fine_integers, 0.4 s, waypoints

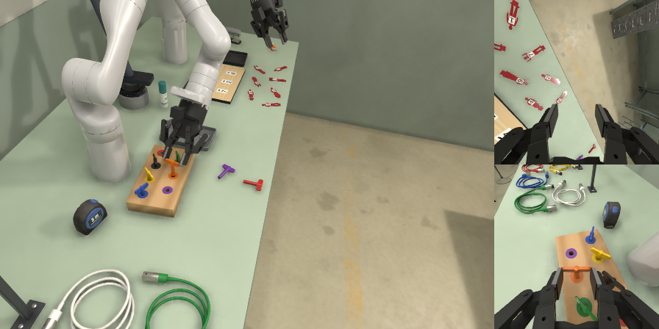R 241 -327 94, -19 -71 -67, -97 26 0, 41. L 459 180 210, 49 -19 -85, 74 -42 53, 56. Camera 442 -947 717, -2 71 -71, 99 11 9
24149,-32672,9363,14618,-19054,6442,4085,45872,18037,21043,22878,13584,4678,5600

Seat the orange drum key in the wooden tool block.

24139,-32678,8311,14617,-19065,6420,3296,45872,18045,21049,22874,13585,4678,5602
